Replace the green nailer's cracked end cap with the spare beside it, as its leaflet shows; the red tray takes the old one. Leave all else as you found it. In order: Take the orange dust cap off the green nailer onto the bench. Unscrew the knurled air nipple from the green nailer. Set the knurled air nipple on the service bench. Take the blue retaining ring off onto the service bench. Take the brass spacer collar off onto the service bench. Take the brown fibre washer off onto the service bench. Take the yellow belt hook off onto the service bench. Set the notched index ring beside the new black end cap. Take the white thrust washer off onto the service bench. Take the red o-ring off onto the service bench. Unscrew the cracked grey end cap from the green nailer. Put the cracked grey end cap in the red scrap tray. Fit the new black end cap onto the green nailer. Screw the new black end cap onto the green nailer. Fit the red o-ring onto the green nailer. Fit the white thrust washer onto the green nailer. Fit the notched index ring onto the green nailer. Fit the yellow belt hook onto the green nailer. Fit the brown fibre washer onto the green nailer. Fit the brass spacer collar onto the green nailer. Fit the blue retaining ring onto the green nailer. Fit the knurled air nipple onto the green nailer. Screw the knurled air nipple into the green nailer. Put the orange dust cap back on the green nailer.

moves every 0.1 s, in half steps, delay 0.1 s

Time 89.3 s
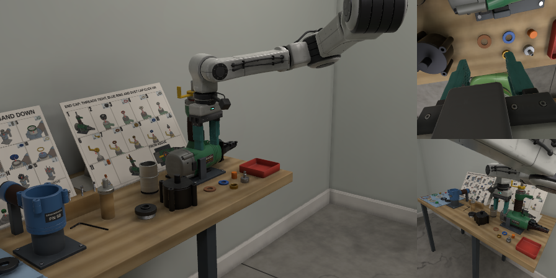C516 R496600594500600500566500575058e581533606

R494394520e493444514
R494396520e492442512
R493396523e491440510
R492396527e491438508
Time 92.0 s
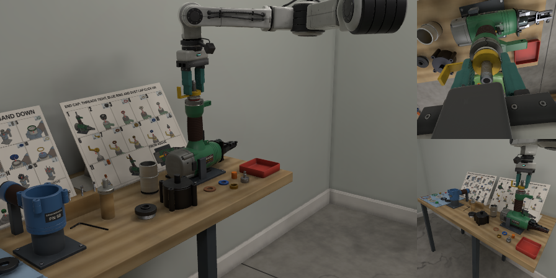C516 R487570622500600499566500575043e572516609

R500498500500500500490
R500492500500500500490
R500478500500500500490
R500462500
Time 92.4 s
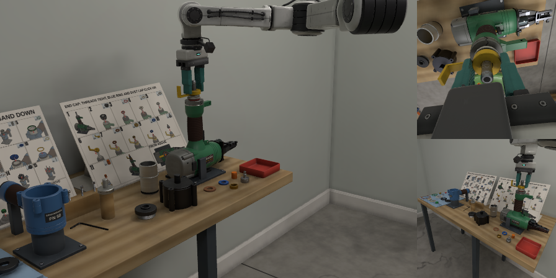C516 R487568622500600500566500575043e572515609

R502448499
R502448499
R500456500e498472501
R500474500e498476501
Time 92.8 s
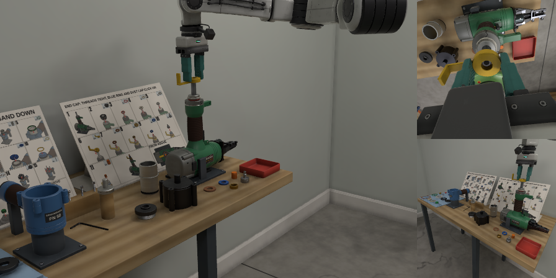C516 R487558622500600500566500575043e572510609

R500488500e500490500
hold
hold
hold
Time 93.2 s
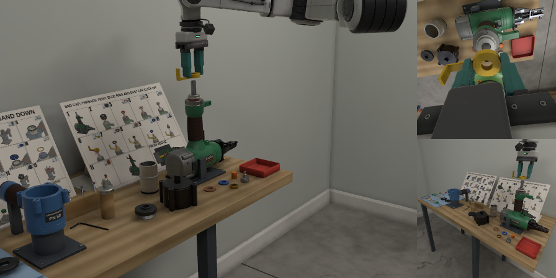C516 R487557622500600499566500575043e572508609

R510498478
R521498454
R531508432
R535524421e541520504
